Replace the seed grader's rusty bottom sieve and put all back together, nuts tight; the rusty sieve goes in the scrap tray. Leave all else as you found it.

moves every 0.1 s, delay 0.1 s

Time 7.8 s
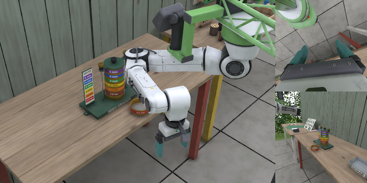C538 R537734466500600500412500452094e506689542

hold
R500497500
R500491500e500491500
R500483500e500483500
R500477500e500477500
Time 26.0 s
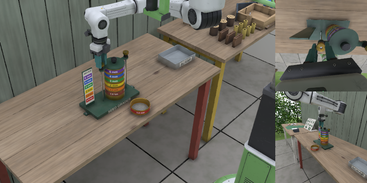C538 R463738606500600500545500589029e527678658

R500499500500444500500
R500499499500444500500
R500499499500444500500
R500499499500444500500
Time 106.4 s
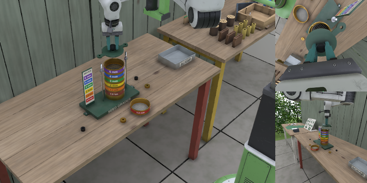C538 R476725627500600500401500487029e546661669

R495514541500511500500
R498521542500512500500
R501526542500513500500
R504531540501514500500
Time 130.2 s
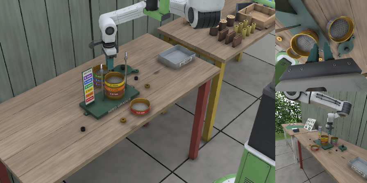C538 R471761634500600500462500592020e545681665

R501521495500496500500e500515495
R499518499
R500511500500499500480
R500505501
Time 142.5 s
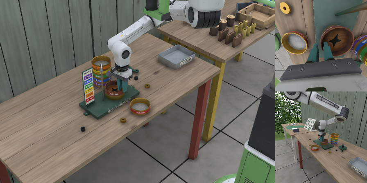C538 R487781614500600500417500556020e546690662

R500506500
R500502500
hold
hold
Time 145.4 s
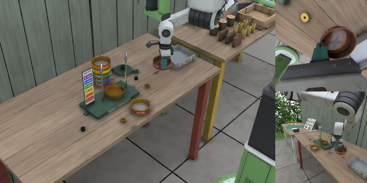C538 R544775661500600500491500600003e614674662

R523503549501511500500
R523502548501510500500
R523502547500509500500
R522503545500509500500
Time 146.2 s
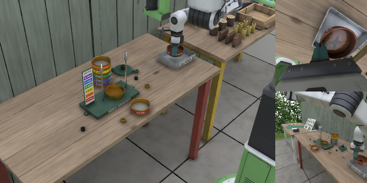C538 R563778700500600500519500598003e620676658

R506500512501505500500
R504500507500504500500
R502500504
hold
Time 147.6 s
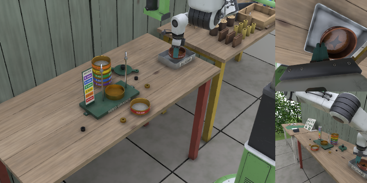C538 R565787704500600500525500597003e617682658

R500515499
R500511499
R500506500
R500503500
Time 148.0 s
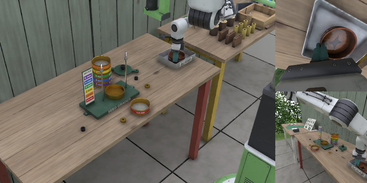C538 R565793704500600500525500597003e614686658

R500501500
hold
hold
R500499500
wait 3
R500500500500500500517
hold
hold
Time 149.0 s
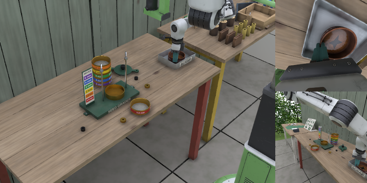C538 R565793704500600500525500597004e614687658

hold
hold
hold
R500496500
R500488500
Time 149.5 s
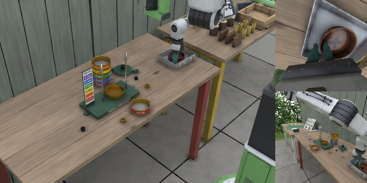C538 R565793704500600500525500597020e614687658

R500480498
R498476493
R494476486
R487481475
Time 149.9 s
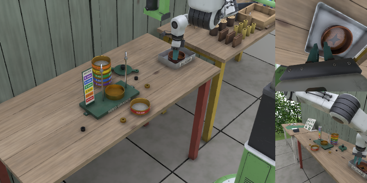C538 R564786703500600500525500597020e617681658

R482486464
R479491456
R478494452
R477498450e497500502
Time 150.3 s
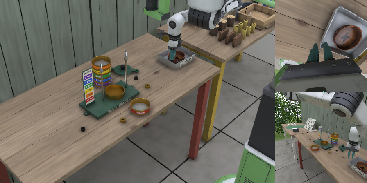C538 R557779688500600500525500597020e619675659

R477499450e494505502
R476501450
R476502450500499500500
R476503450499498500500
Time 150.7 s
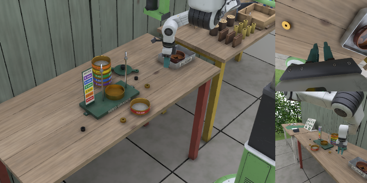C538 R547779667500600500525500597020e617676660

R476502451
R475503451500498500500
R475503451e473524503
R474503451500498500500e470528501
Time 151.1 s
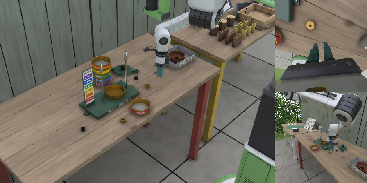C538 R537780645500600500522500597020e608682662

R472502453e465529500
R470502454e460529499
R470503455e458530495
R470504455e456531491
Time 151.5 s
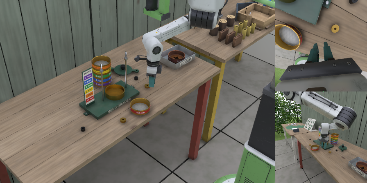C538 R525781624500600500521500598020e593695662

R471505454500501500500e457531487
R475506453e459531483
R479505454500502500500e464529480
R485505456500502500500e470527479
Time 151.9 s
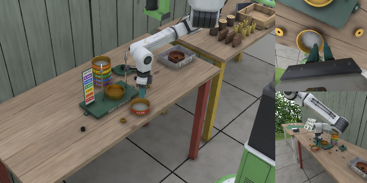C538 R513784604500600500522500598020e574708657

R490505461500502500500
R494505471
R497505480500501500500
R499504489
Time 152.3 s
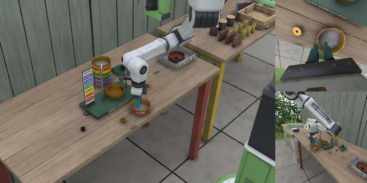C538 R508786588500600500524500597020e563718648

R499502494
R500501497
hold
hold
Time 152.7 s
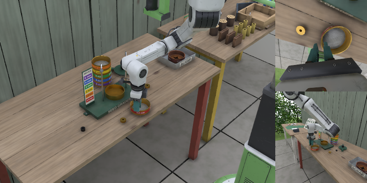C538 R507787584500600500525500597020e561720646

R501503501
R501507503
R501511503500501501500
R500513501
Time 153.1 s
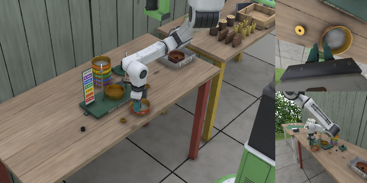C538 R508789585500600500525500597020e562720646

R500511500500500500500
R500507500500500500479
R500504500500500500500
hold
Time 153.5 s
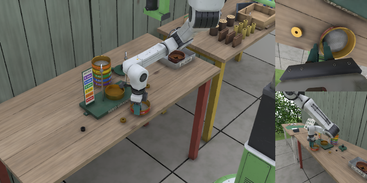C538 R508794585500600500526500597020e563721646

hold
hold
R500500500
hold
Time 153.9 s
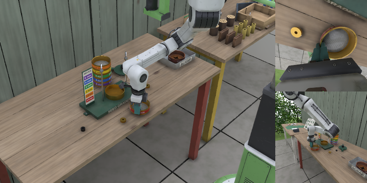C538 R508794585500600500526500597004e563721646

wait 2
R500494500500499500500
R500488500500497500500
R499483503500490500500
R497480506500484500500e491486512
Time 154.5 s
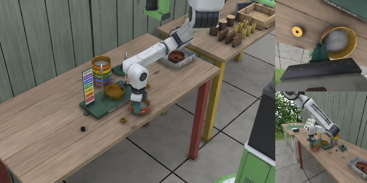C538 R507792585500600500524500597004e562720646

R495478509500481500500e489482513
R493479511500480500500
R491480513500480500500
R489482516500481500500
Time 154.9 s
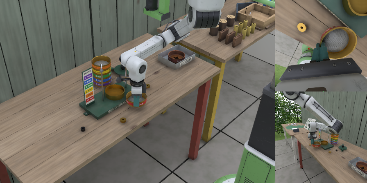C538 R505783588500600500497500600004e557712652

R487486518500481500500
R486489520500481500500
R484492521500481500500
R483495522501481500500e492482508
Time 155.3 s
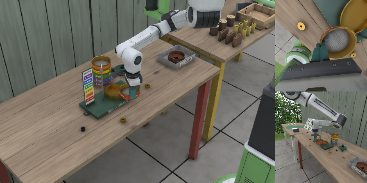C538 R500777596500600499468500595004e553701658

R482498522501480500500
R483501522500480500500
R485504521500481500500
R487506520500481500500
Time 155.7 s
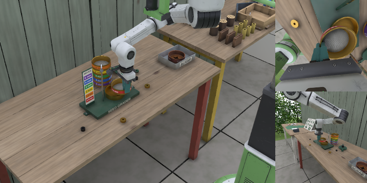C538 R492776605500600500441500581004e549694661

R490508517500482501500
R492509513500485501500
R496510507501490500500
R499510503501495500500
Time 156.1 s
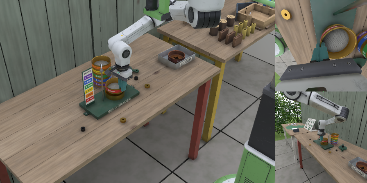C538 R488779613500600499422500563004e547690662

R501508500500497500500
R501506500500498500500
R500504500500498501500
R500502500
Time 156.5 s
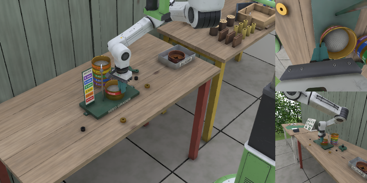C538 R487783614500600500419500558004e546691662

hold
hold
R500499500
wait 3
R500500500500500500516
hold
hold
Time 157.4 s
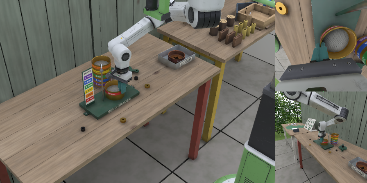C538 R487784614500600500418500557004e546691662

hold
hold
hold
hold
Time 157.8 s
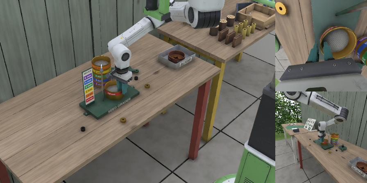C538 R487784614500600500418500557020e546691662

hold
R500496500
R501488500
R502478499
R503467498
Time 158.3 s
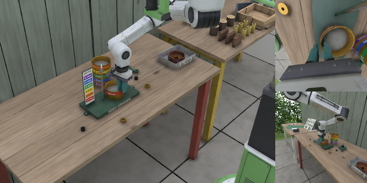C538 R488780614500600500418500557020e546690662

R503459499
R502457502500501499500
R499460507500504499500
R494467515500508500500
